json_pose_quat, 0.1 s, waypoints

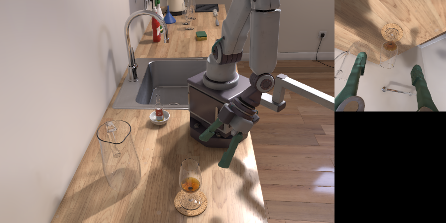R 250 208 190, 54 -18 -82, 33 94 2, 100. Camera 671 588 718, -48 -66 -58, -78 62 -6
{"arm": {"position": [0.250, 0.208, 0.190], "rotation": [0.296, 0.163, 0.940, -0.043], "gripper": 0.100}}

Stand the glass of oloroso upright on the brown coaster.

{"done": true}
